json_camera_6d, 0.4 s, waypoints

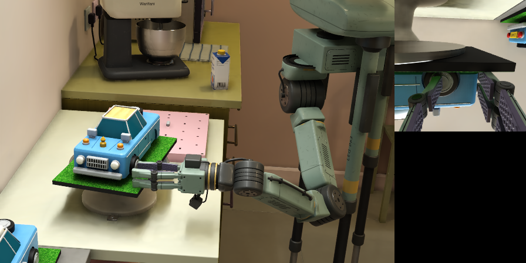R -127 94 1519, -99 -6 8, -10 42 -90, 49. Base. Camera 1662, 5 -92 -38
{"arm": {"position": [-0.127, 0.094, 1.519], "rotation": [-0.017, 0.908, 0.419, -0.100, 0.416, -0.904], "gripper": 0.049}, "base": [0.000, 0.000, 0.000]}

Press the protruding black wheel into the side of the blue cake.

{"arm": {"position": [-0.132, 0.100, 1.523], "rotation": [0.000, 0.899, 0.439, -0.007, 0.439, -0.899], "gripper": 0.050}, "base": [0.000, 0.000, -0.001]}
